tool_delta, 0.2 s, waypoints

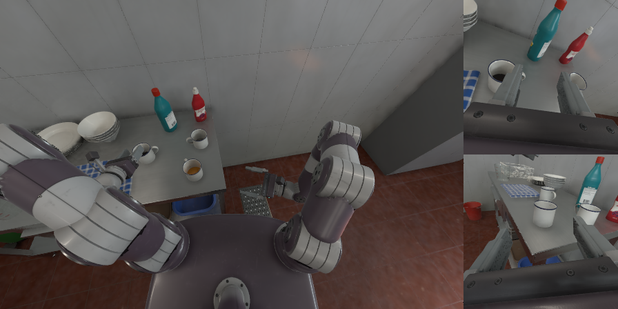R 60 643 301, -96 7 27, 24 -32 92, 94. L -395 542 381, -1 32 95, 96 -25 10, 54. Head 0 56. Camera 776, 0 83 56, 100 0 0

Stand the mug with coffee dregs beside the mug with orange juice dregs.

R499500500 L494488515494490511486 E503500
